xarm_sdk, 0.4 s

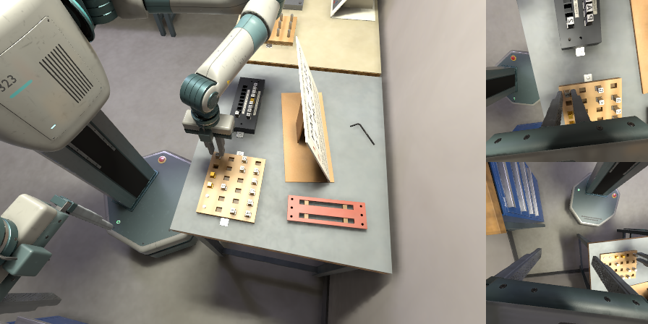R 393 -261 1074, 0 0 -100, 0 100 0, 128. L 421 134 853, 0 0 -100, 97 26 0, 22. Base. Camera 701 -162 1540, -24 38 -89, 89 44 -5
right.set_servo_cartesian([393.1, -261.3, 1073.7, -180.0, -0.1, 180.0])
right.set_gripper_position(850)
left.set_servo_cartesian([421.1, 134.1, 853.2, -180.0, 0.1, 105.0])
left.set_gripper_position(146)
base.move(0.0, 0.0, 0.0)

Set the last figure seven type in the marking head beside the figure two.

right.set_servo_cartesian([393.3, -261.5, 1073.6, -180.0, -0.1, 180.0])
left.set_servo_cartesian([420.9, 134.4, 838.3, -180.1, 0.1, 105.0])
